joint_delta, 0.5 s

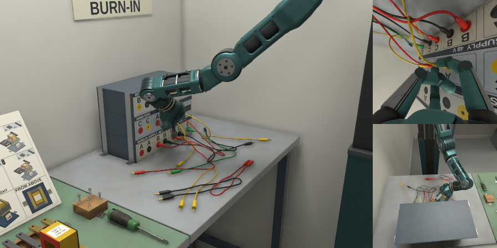R joints -22 40 38 -35 -109 26, 577 17 974, 44 -64 -63, 90 31 32, 19, tips 0 30 106, 10 6 150, -11 6 150. Torso joints 836. Base. Camera -239 1079 1441, 55 -77 -34, -82 -58 -1

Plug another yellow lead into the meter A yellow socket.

R503530438504528516501t500500500i479488484m521488484 B500500500
